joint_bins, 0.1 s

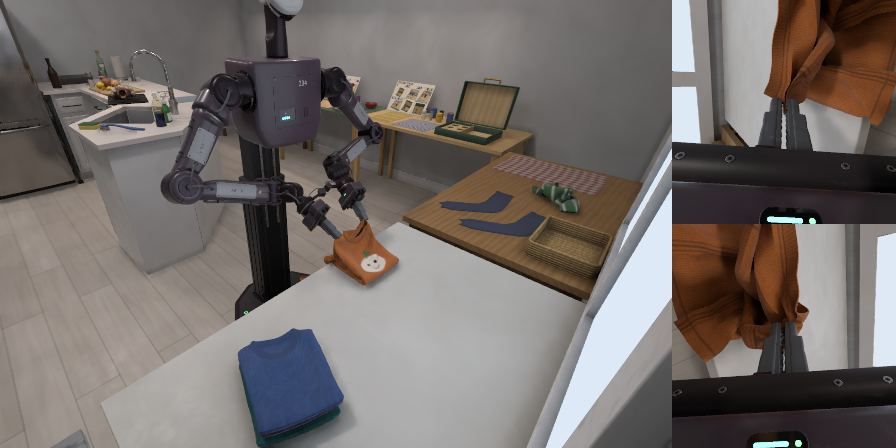R joints 21 45 -92 119 57 -43 -52, 412 -66 111, 83 22 -52, 54 -4 84, 2. L joints 14 45 -84 122 56 -43 -59, 408 72 121, 82 -20 -53, -54 0 -84, 4. Torso joints 795. Base. Camera 1042 -715 691, -60 61 -51, 70 71 2

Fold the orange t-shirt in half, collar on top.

126 124 122 120 138 140 124 4 124 125 124 120 135 143 126 14 128 128 128 128
